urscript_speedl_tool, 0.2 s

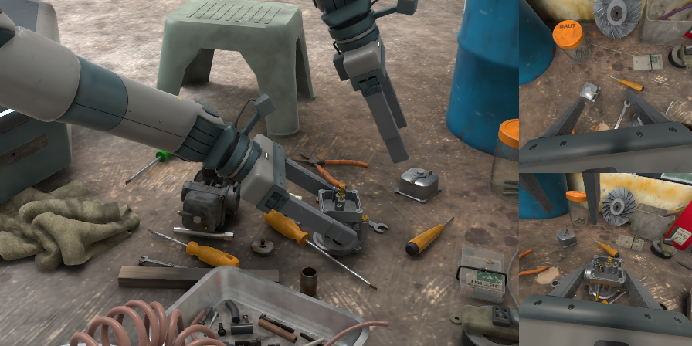R 127 546 824, 84 54 -1, -1 0 -100, 88. L 220 459 921, 43 90 -7, -16 0 -99, 103. Camera 590, 0 50 87, 100 -1 0

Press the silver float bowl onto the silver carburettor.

speedl(in_tool([0.000, 0.000, 0.000, 0.00, 0.00, 0.00]), a=5) # right
rq_move(96) # right
speedl(in_tool([0.006, -0.051, 0.064, 0.80, 0.24, -1.48]), a=5) # left
rq_move(36) # left
